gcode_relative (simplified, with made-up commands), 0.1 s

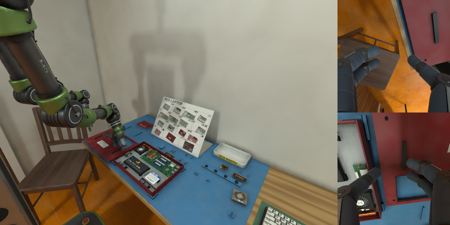R 417 -29 54, 0 10 -100, -4 99 10, 42, tips 0 -30 145, 12 29 147, -12 29 146. L 389 327 68, 3 -1 -100, -40 -92 0, 46, tips 0 32 146, 12 -31 147, -12 -31 146. Base. Camera 30 -803 652, 67 62 -41, 68 -74 0

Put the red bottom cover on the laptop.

T1 G91 G1 X-0.8 Y-0.6 Z-1.0
T2 G91 G1 X7.2 Y-14.4 Z-5.6 A-0.9 B0.8 C5.2 S45.9
